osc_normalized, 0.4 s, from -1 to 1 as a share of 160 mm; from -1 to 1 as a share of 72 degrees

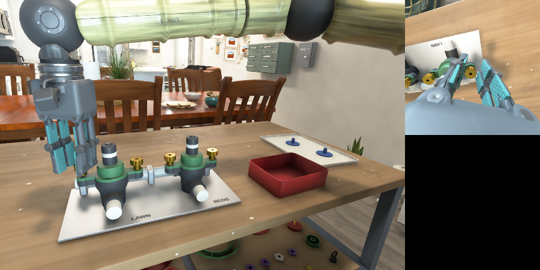R 672 402 921, -1 0 -100, 64 77 -1, 31. Camera 221 424 1105, 79 -53 -31, -55 -83 4

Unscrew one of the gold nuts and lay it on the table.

[0.062, 0.029, -0.002, -0.002, 0.002, -0.641, 0.45]
